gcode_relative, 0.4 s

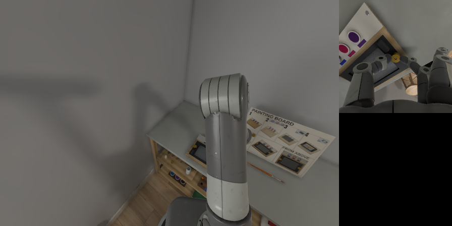R 418 -133 50, -2 0 -100, -95 -31 2, 20, tips 0 -22 175, 30 110 169, 0 21 178, -30 110 169. Base. Camera 23 166 808, 73 9 -68, 12 -99 0

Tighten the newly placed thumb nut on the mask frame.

G91 G1 X0.0 Y0.0 Z0.0 A-0.1 B0.0 C-3.9 S5.4
M100 (thumb) 0.0 -0.9 1.3
M100 (index) 0.0 -2.8 2.7
M100 (middle) 0.0 2.2 1.6
M100 (ring) 0.0 -2.4 1.9
